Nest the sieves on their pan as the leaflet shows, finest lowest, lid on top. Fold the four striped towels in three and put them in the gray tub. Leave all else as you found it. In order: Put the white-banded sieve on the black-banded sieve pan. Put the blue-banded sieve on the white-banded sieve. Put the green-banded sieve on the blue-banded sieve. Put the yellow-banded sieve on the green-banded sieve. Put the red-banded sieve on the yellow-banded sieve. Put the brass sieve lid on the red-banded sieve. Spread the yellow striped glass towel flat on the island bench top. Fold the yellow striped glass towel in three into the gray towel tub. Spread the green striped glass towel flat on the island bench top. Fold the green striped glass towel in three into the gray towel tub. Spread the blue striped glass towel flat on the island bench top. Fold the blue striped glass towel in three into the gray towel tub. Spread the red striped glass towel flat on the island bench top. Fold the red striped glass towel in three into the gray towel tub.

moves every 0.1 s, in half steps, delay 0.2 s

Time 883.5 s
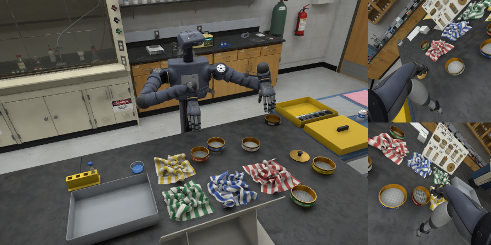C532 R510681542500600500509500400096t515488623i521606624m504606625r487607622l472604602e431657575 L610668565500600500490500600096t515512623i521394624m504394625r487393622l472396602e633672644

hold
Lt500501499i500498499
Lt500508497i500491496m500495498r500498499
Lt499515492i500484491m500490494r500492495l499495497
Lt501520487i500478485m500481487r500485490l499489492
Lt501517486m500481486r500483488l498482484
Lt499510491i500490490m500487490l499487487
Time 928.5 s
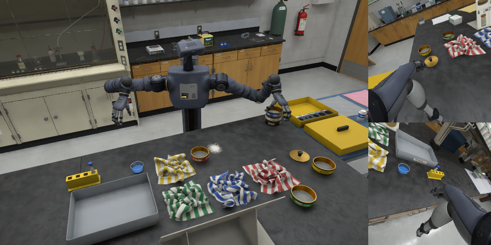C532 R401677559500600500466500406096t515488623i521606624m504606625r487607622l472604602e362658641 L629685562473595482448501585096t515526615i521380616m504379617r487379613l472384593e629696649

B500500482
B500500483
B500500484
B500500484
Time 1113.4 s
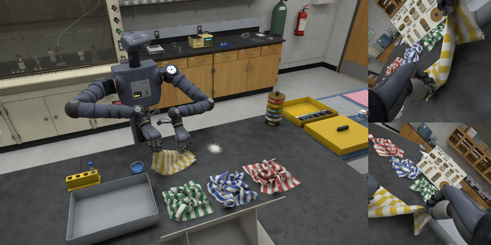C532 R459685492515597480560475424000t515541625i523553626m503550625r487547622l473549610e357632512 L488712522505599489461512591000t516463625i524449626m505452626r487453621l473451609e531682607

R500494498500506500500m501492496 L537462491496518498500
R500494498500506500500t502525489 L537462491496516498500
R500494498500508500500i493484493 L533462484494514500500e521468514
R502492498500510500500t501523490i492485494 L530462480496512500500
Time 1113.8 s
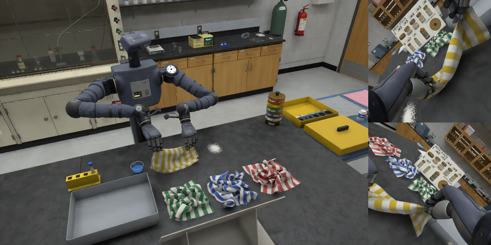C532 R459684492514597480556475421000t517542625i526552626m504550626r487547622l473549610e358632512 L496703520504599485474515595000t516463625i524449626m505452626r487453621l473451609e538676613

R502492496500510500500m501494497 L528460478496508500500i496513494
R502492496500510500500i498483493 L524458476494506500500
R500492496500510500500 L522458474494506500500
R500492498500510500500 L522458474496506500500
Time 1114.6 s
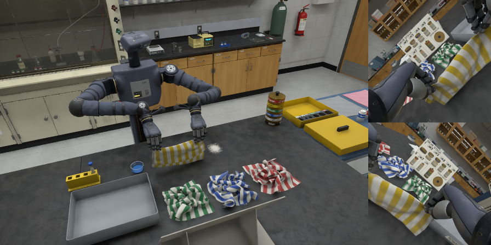C532 R459681490511597478544476414000t514543624i518553626m503549625r487547622l473549610e363630512 L508686509503597478488522597000t516463625i522448626m505451626r487453621l473451609e542666612

L504492496
L500496498
L500498500500502498500i498515494
Li499515494
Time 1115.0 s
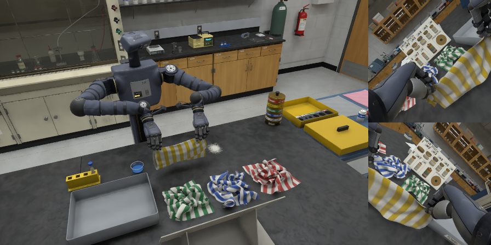C532 R460681490510597477541475412000t514543624i518553626m503549625r487547622l473549610e364630512 L511682507502597476490524597000t515462625i521449626m505451626r487453621l473451609e542664611

L502500500500500500500
hold
hold
hold
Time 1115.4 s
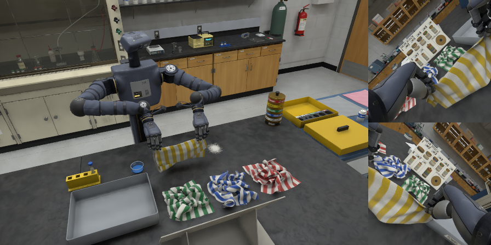C532 R460681490511597477541475413000t514543624i518553626m504549625r487547622l473549610e364630512 L511681507503597476491524597000t515463625i520448626m505451626r487453621l473451609e542664611

hold
hold
hold
hold
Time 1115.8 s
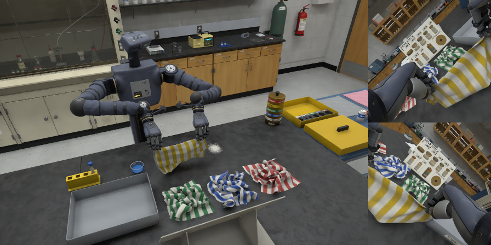C532 R460681490511597477541475413000t514543624i518553626m504549625r487547622l473549610e364630512 L511681507503597476490524597000t515463625i520448626m505451626r487453621l473451609e542664611

hold
hold
hold
hold
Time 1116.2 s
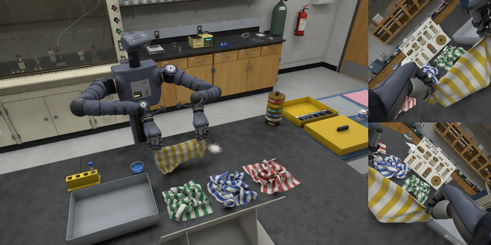C532 R460681490511597477541475413000t514543624i518553626m504549625r487547622l473549610e364630512 L511681507503597476490524597000t515463625i520448626m505451626r487453621l473451609e542664611

hold
R498492504502502500500 L500494506
R497486510 L497486510
R499474520502500502500 L499474518502498500500
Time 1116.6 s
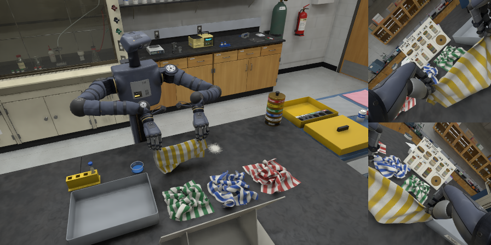C532 R460681490511597477541475413000t514543624i518553626m504549625r487547622l473549610e364630512 L511681507503597476490524597000t515463625i520448626m505451626r487453621l473451609e542664611

R496466526504498502500 L498464526504498500500
R496460530504498502500 L498460530504498500500
R496460530504500502500 L498458530504498500500
R496460532504500502500 L496458532504498502500
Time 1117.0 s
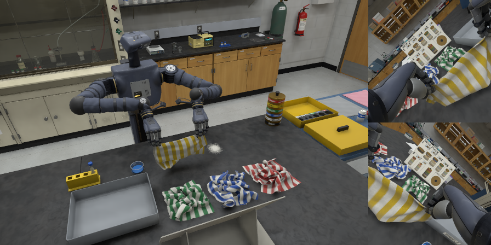C532 R459677493510597479541477412000t514543624i518553626m504549625r487547622l473549610e364627512 L510677509503597477490523597000t515463625i520448626m505451626r487453621l473451609e543662612

R496462534504500502500 L496462534504500502500e509474511
R493466538504500502500 L493468538506500500500e511474515
R491470541506498502500 L491470541506498500500
R491474543506498504500 L491472543504498500500
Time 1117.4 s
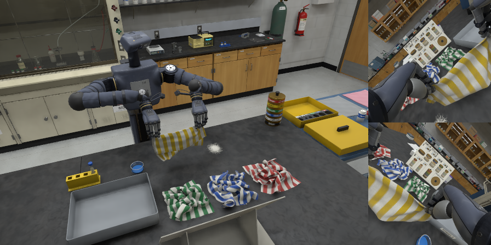C532 R458667501509598482542480411000t514543624i518553626m504549625r487547622l473549610e364622513 L509667517502598480488520597000t515463625i520448626m505451626r487453621l473451609e545657614

R491474543 L491474543504500500500
R491474543504500502500 L491474543506500500500
R491474543506498502500 L491474543506498500500
R491476541 L491476543506498500500
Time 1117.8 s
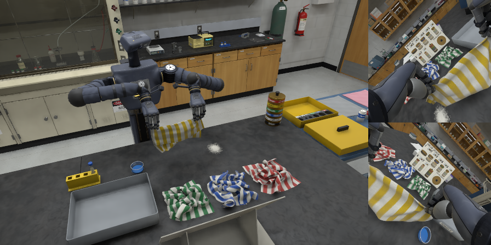C532 R456661510507599485543484411000t514543624i518553626m504549625r487547622l473549610e365617514 L507661527502599483487517598000t515463625i520448626m505451626r487453621l473451609e547653618

R491478539504500502500 L491478539
R494484530504500502500 L494482530504500500500
R497488518 L497490518
R498494506 L499496508
